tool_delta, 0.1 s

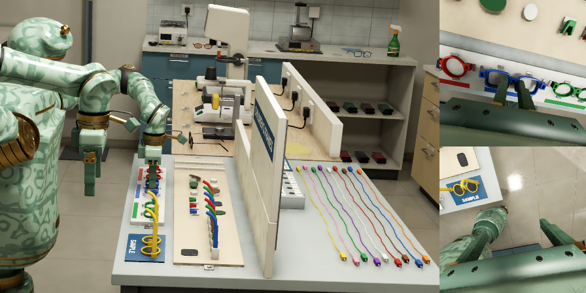R -238 523 1484, 0 100 0, 6 0 -100, 110. L -154 718 2052, 0 100 -1, 6 -1 -100, 20. Base. Camera 751, 2 28 96, 100 -6 0

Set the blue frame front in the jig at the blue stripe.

R500500500 L500500506500499501492 B500500500
